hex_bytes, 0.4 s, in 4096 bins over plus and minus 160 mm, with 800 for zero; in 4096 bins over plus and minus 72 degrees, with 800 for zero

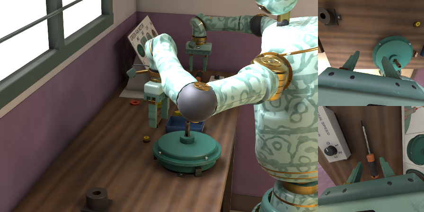R 185 734 2297, -1 100 0, -98 -1 21, 50. L 7 610 1426, -2 100 -1, 44 2 90, 66. Base. Camera 801, 0 37 93, 100 -1 0

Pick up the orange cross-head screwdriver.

8007E59E680080080D8B480080080080080080066D800800800
